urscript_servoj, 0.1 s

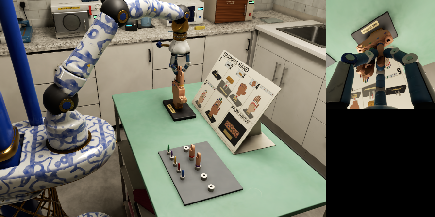R joints -19 36 7 69 -3 74 -4, 563 227 197, 0 2 -100, 86 51 1, 12, tips 0 -14 146, 12 7 147, -12 7 146. Torso joints 541. Base. Camera 133 -892 715, 26 82 -52, 95 -30 1
servoj([-0.3401, 0.6364, 0.1283, 1.2103, -0.0592, 1.2934, -0.0759])
rq_move(233)
set_thumb([0.000, -0.014, 0.146])
set_index([0.012, 0.007, 0.147])
set_middle([-0.012, 0.007, 0.146])
set_torso([0.541])
set_base([0.000, 0.000, 0.0000])

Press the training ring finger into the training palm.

servoj([-0.3403, 0.6374, 0.1281, 1.2124, -0.0595, 1.2907, -0.0756])
rq_move(228)
set_thumb([0.000, -0.015, 0.146])
set_index([0.014, 0.008, 0.146])
set_middle([-0.013, 0.007, 0.146])
set_base([0.000, 0.000, -0.0001])
